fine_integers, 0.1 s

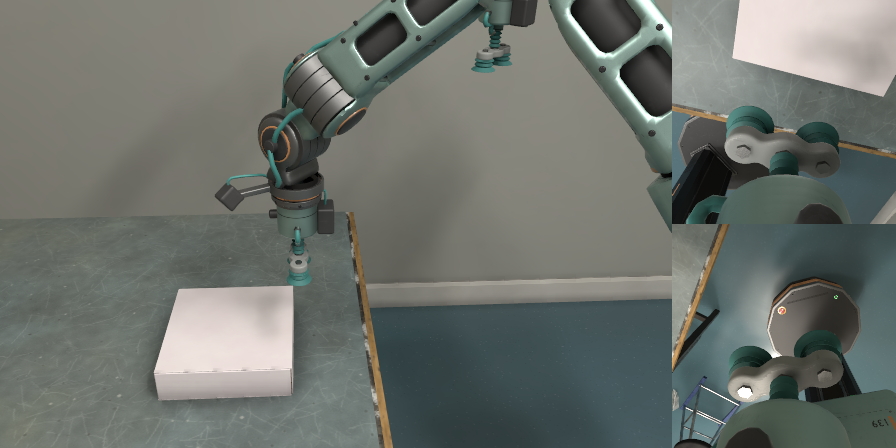R 453 68 394, 0 0 -100, 0 -100 0, 40. L 540 374 163, 0 0 -100, 71 -71 0, 40. Camera 32 866 614, 59 -65 -48, -74 -67 0
45342,6832,39355,31415,18,-5,4000,54001,37372,16311,29006,12008,-18,4000

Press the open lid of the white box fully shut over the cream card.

done
